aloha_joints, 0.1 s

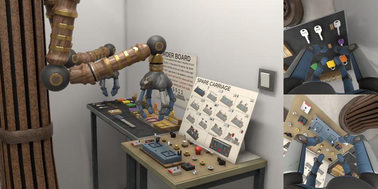R joints 13 -18 -1 130 0 -111 -97, 374 -303 184, 0 0 -100, 10 100 0, 78, tips 0 -49 179, 49 0 179, 0 48 179, -48 0 179. L joints 25 9 10 87 -5 -93 -97, 529 556 82, 2 9 -100, -47 88 6, 38, tips 0 29 179, 29 0 179, -1 -29 179, -29 0 179. Torso joints 679. Base. Camera -354 -1538 598, 46 86 -23, 88 -47 0
[0.435, 0.162, 0.173, 1.525, -0.084, -1.615, -1.695, 0.19, 0.000, 0.029, 0.179, 0.029, 0.000, 0.179, -0.001, -0.029, 0.179, -0.029, 0.000, 0.179, 0.233, -0.322, -0.015, 2.263, -0.003, -1.938, -1.693, 0.40, 0.000, -0.049, 0.179, 0.049, 0.000, 0.179, 0.000, 0.048, 0.179, -0.048, 0.000, 0.179, 0.679, 0.000, 0.000, 0.000]

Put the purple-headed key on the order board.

[0.478, 0.226, 0.218, 1.444, -0.071, -1.637, -1.638, 0.19, 0.000, 0.029, 0.179, 0.029, 0.000, 0.179, -0.001, -0.029, 0.179, -0.029, 0.000, 0.179, 0.233, -0.322, -0.015, 2.263, -0.004, -1.939, -1.693, 0.40, 0.000, -0.049, 0.179, 0.049, 0.000, 0.179, 0.000, 0.049, 0.179, -0.048, 0.000, 0.179, 0.679, 0.000, 0.000, 0.000]
